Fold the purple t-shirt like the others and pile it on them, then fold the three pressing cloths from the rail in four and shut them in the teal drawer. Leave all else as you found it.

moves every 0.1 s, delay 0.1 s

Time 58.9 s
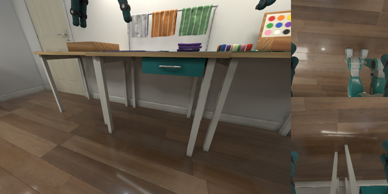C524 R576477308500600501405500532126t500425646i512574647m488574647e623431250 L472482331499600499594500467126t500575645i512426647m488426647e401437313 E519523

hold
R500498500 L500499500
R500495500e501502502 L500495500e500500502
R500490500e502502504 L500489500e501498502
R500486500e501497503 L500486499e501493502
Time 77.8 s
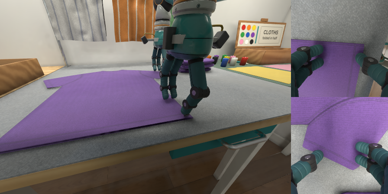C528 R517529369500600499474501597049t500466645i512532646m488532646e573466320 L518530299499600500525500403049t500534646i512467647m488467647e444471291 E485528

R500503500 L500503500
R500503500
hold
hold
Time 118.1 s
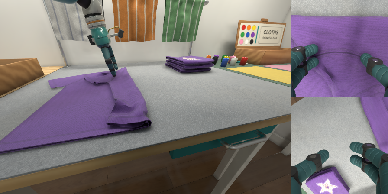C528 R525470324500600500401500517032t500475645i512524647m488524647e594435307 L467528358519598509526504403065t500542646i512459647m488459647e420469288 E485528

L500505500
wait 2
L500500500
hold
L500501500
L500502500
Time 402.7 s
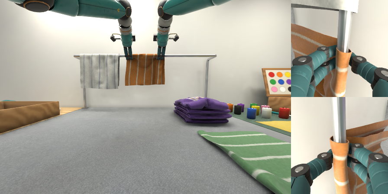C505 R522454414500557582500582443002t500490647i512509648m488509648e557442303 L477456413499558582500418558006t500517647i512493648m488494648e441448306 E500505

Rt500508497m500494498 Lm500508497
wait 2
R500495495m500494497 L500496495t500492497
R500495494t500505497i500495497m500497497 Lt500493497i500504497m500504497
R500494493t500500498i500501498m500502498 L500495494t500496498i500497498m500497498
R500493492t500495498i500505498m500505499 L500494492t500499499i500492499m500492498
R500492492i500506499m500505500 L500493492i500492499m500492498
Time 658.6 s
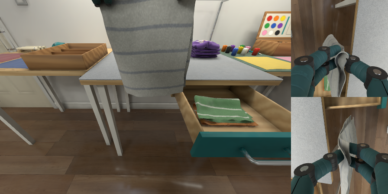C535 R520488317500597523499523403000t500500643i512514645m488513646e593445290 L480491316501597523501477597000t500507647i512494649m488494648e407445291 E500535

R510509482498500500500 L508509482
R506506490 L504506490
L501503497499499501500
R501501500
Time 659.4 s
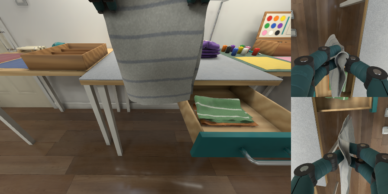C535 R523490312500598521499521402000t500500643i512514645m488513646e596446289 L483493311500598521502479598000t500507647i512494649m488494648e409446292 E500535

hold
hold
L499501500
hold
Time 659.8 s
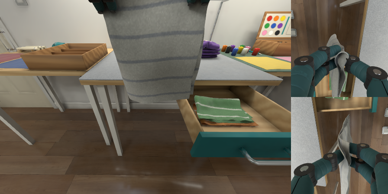C535 R523490312500598521499521402000t500500643i512514645m488513646e596446289 L483493311501598521502479598000t500507647i512494649m488494648e409446292 E500535

hold
hold
hold
hold
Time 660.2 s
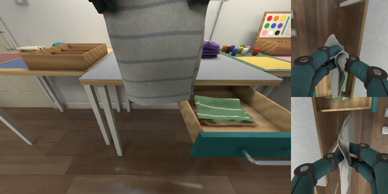C535 R523490312500598521499521402000t500500643i512514645m488513646e596446289 L483493311501598521502479598000t500507647i512494649m488494648e409446292 E500535

hold
hold
hold
hold
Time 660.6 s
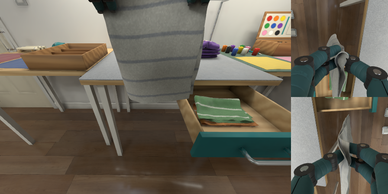C535 R523490312500598521499521402000t500500643i512514645m488513646e596446289 L483493311501598521502479598000t500507647i512494649m488494648e409446292 E500535

hold
hold
hold
hold
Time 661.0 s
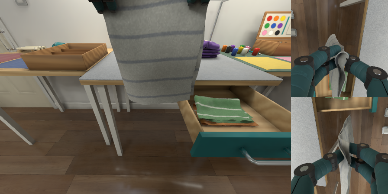C535 R523490312500598521499521402000t500500643i512514645m488513646e596446289 L483493311501598521502479598000t500507647i512494649m488494648e409446292 E500535

hold
hold
hold
hold
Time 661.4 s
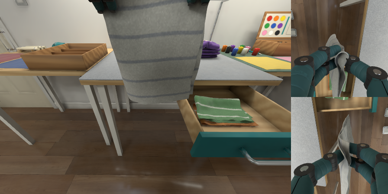C535 R523490312500598521499521402000t500500643i512514645m488513646e596446289 L483493311501598521502479598000t500507647i512494649m488494648e409446292 E500535

hold
B500497500
B500492500
B500487500
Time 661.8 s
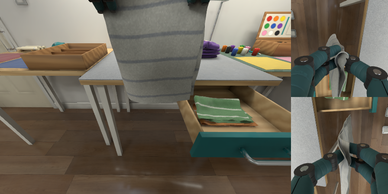C535 R523490312500598521499521402000t500500643i512514645m488513646e596446289 L483493311501598521502479598000t500507647i512494649m488494648e410446292 E500535

B500484500
B500480500
B500477501
B500474501
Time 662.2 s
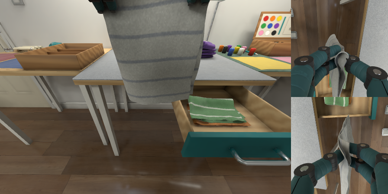C535 R523490312500598521499521402000t500500643i512514645m488513646e596446289 L483493311501598521502479598000t500507647i512494649m488494648e409446292 E500535

B500471500
B500468500
B500467501
B500465501
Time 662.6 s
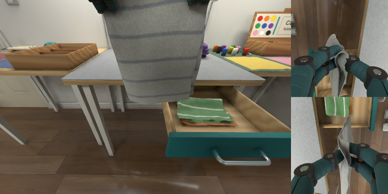C535 R523490312500598521499521402000t500500643i512514645m488513646e596446289 L483493311501598521502479598000t500507647i512494649m488494648e409446292 E500535

B500463500
B500463500
B501462501
B501461501
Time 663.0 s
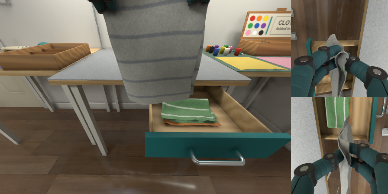C535 R523490312500598521499521402000t500500643i512514645m488513646e596446289 L483493311501598521502479598000t500507647i512494649m488494648e409446292 E500535

B500462501
B500463500
B500464500
B500466500
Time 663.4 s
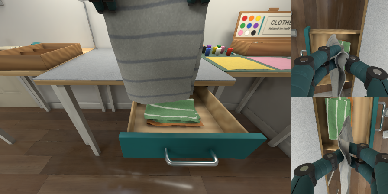C535 R523490312500598521499521402000t500500643i512514645m488513646e596446289 L483493311500598521502479598000t500507647i512494649m488494648e409446292 E500535

B500467501
B500470501
B500472501
B500475500
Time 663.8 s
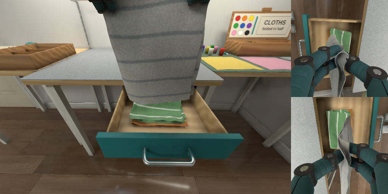C535 R523490312500598521499521402000t500500643i512514645m488513646e596446289 L483493311500598521502479598000t500507647i512494649m488494648e409446292 E500535

B500479500
B500483500
B500486500
B500490500
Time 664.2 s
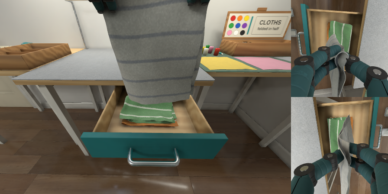C535 R523490312500598521499521402000t500500643i512514645m488513646e596446289 L483493311500598521502479598000t500507647i512494649m488494648e409446292 E500535

B500494500
hold
hold
hold
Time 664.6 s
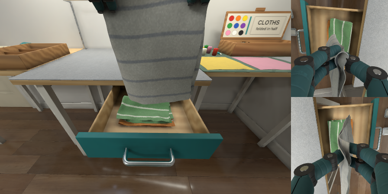C535 R523490312500598521499521402000t500500643i512514645m488513646e596446289 L483493311500598521502479598000t500507647i512494649m488494648e409446292 E500535

hold
hold
R501505497 L501504497500500500500
R502510494 L502509494
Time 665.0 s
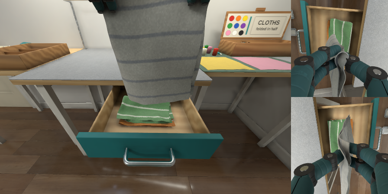C535 R523490311500598521499521402000t500500643i512514645m488513646e596446289 L483493311501598520502479598000t500507647i512494649m488494648e409446292 E500535

R504515492 L502513493
R504517491499501500500 L503514492
R504518490 L503516490
R505520489 L503517490
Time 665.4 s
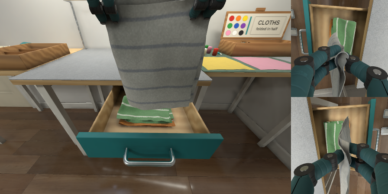C535 R524497307500598520498520402000t500500643i512514645m488513646e598449289 L484499307501598521502479598000t500507647i512494649m488494648e410449293 E500535

R505522488 L503519489
R505523488 L503520489
R504523490 L502521490
R503523492 L501522492
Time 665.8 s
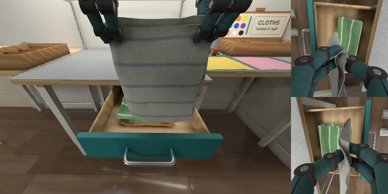C535 R526506303500598520498520402000t500500643i512514645m488513646e600454288 L486506303501598521502479598000t500507647i512494649m488494648e411453294 E500535

R502522493 L500521494
R501520493 L500519495
R501517495 L500517495
R502515495 L500515495
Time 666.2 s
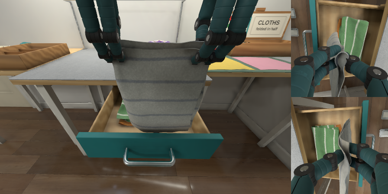C535 R526513300500598520498520402000t500500643i512514645m488513646e601459288 L486514300501598520502480598000t500507647i512494649m488494648e411458295 E500535

R502510496 L500509497
hold
hold
hold
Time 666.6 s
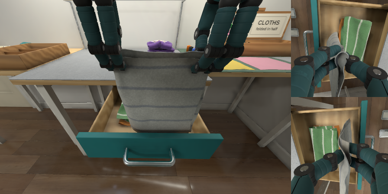C535 R526516299500598520498520402000t500500643i512514645m488513646e601460288 L486516299501598521502479598000t500507647i512494649m488494648e412459295 E500535

hold
hold
hold
hold
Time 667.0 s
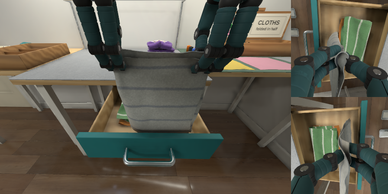C535 R526516299500598520498520402000t500500643i512514645m488513646e601460288 L486516299501598520502480598000t500507647i512494649m488494648e412459295 E500535

hold
hold
R501506501 L499506500
R501511501 L499511501
R500514501 L499514501
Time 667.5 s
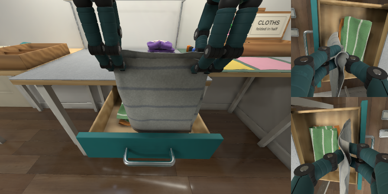C535 R526517299500598520498520402000t500500643i512514645m488513646e601461288 L486517299501598520502480598000t500507647i512494649m488494648e412460295 E500535

R500514501501500499500 L499514502
R501513504 L499513505501500500500
R501511508502500500500 L499511508502500500500
R501509513 L500509513503500500500e500501500
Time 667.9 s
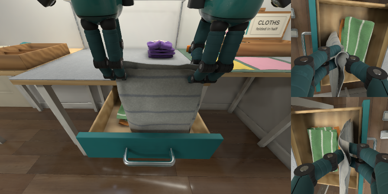C535 R526522301501598521499521402000t500500643i512514645m488513646e601464288 L486522301501598521502479598000t500507647i512494649m488494648e411463295 E500535

R501508516502500500500 L500508517
R501508519503500500500 L499508520503500500500
R500509519503500500500 L498509519503500500500
R500509519503500500500e499501501 L499508519503499500500
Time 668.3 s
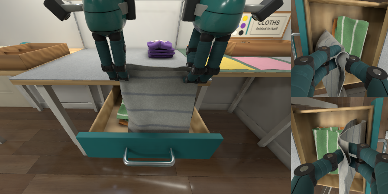C535 R526525308500597525499525403000t500500643i512514645m488513646e601466288 L486526308501597525502475597000t500507647i512494649m488494648e411464295 E500535

R501509519504500500500 L499508519504499500500
R501508518504500500500 L499508519504500500500
R501508517503501500500 L499508518504500500500
R501507516503501500500 L499507516504500500500
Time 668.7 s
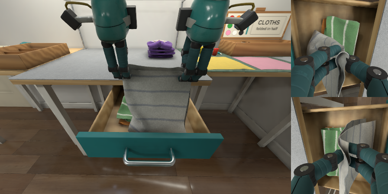C535 R526528316500596529499529404000t500500643i512514645m488513646e600466289 L486528316501596529502471596000t500507647i512494649m488494648e412466295 E500535

R501507514504500500500 L499507515503500500500
R501507514 L499506514503500500500
R500506513503500500500 L499506513503500501500
R500505512503500499500 L499505512503499500500
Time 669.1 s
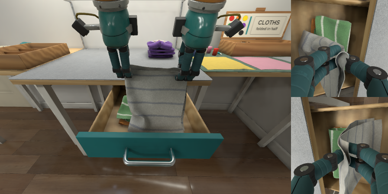C535 R526530323500594533498533406000t500500643i512514645m488513646e599468289 L486531323501594533502467594000t500507647i512494649m488494648e412467295 E500535

R501505510 L499505511503499500500
R501503506502500500500
L499502502
hold
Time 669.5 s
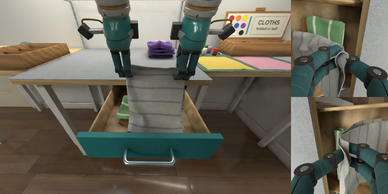C535 R526531326501593536499536407000t500500643i512514645m488513646e599468289 L486532326501593536502464593000t500507647i512494649m488494648e413468295 E500535

R501502500500500500500
hold
hold
hold
R500502504 L499502504
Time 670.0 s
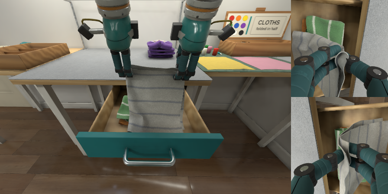C535 R526532326500593536499536407000t500500643i512514645m488513646e599469289 L486532326501593536502464593000t500507647i512494649m488494648e413468295 E500535

R500503508501500500500 L499503509501500500500
R501504510 L499504511
R501505511502500500500 L499505512502500500500
R501506514 L499505514
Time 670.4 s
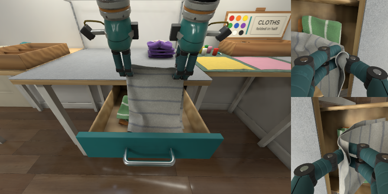C535 R526532330500593537498537407000t500500643i512514645m488513646e598469290 L486532330501593537502463593000t500507647i512494649m488494648e413469295 E500535

R500507515502500500500 L499506515502500500500e503500501
R500510512 L499509513
R501513508502500500500 L499512509502500500500
R501516506 L499515506
